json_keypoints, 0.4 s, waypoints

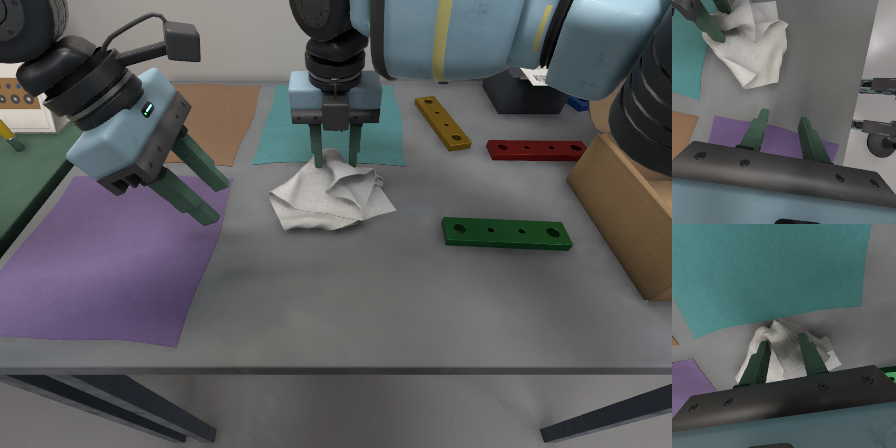R 612 0 35, 1 0 -100, 1 -100 0, 40. L 478 139 88, 1 -42 -91, -100 0 -1, 42. Base. Head 0 50. Camera 221 0 347, 64 0 -77, 0 -100 0
{"right": {"points": [610.7, 0.9, 155.2, 611.4, 30.2, 35.0, 612.2, -29.5, 35.3]}, "left": {"points": [476.9, 188.9, 196.7, 447.6, 138.7, 87.3, 509.2, 139.0, 88.0]}, "base": [0.0, 0.0, 0.000], "head": [0.000, 0.872]}

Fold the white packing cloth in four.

{"right": {"points": [610.7, -2.2, 172.1, 609.8, 27.2, 52.0, 613.7, -32.5, 52.3]}, "left": {"points": [477.1, 189.2, 196.6, 447.7, 139.0, 87.2, 509.3, 139.3, 87.9]}, "base": [-0.3, -0.3, 0.000]}
